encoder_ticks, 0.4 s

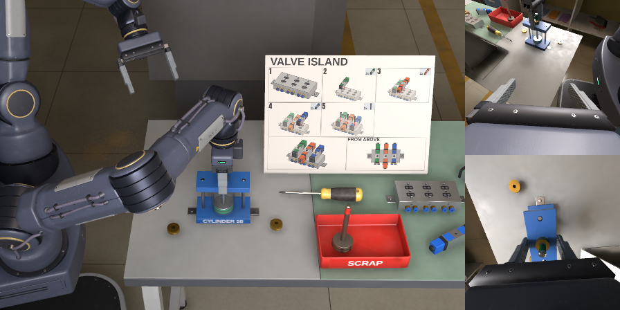R joints 17 50 55 86 -57 82 65, 511 -115 913, 0 0 -100, 27 96 0, 56. L joints 22 11 1 109 33 65 59, 410 210 978, 16 -74 -65, -98 -16 -6, 110. Torso joints 452. Base. Camera 245 -1216 2037, 19 71 -68, 97 -26 0
2243,2614,2669,3022,1402,2979,2784,56,2297,2174,2056,3291,2425,2787,2719,110,452,0,0,2048

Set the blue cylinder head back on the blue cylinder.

2245,2618,2664,3029,1398,2969,2787,46,2297,2174,2056,3291,2425,2786,2719,110,453,0,0,2048
